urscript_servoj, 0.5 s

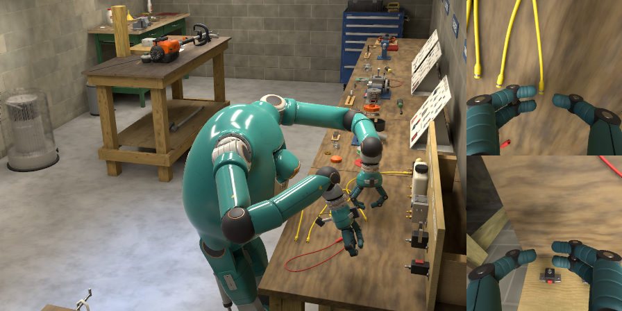R joints 37 78 -17 129 64 -92 -39, 438 -346 104, 41 -10 -90, 2 99 -10, 21, tips 0 -20 129, 12 18 130, -12 18 130. L joints 86 38 -68 99 82 -92 -86, 440 38 47, 0 0 -100, 96 28 0, 21, tips 0 20 129, 12 -19 130, -12 -18 130. Torso joints 471. Base. Camera 520 -1679 954, -30 88 -38, 95 31 -3
servoj([0.6517, 1.3545, -0.3026, 2.2452, 1.1092, -1.5977, -0.6814]) # right
rq_move(213) # right
set_thumb([0.000, -0.020, 0.129]) # right
set_index([0.012, 0.018, 0.130]) # right
set_middle([-0.012, 0.018, 0.130]) # right
servoj([1.5064, 0.6569, -1.1875, 1.7278, 1.4300, -1.6013, -1.4993]) # left
rq_move(212) # left
set_thumb([0.000, 0.020, 0.129]) # left
set_index([0.012, -0.019, 0.130]) # left
set_middle([-0.012, -0.018, 0.130]) # left
set_torso([0.471])
set_base([0.000, 0.000, 0.0000])

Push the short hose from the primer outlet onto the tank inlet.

servoj([0.6501, 1.3553, -0.3011, 2.2451, 1.1101, -1.5956, -0.6823]) # right
servoj([1.4978, 0.6329, -1.1999, 1.7119, 1.4161, -1.5921, -1.5058]) # left
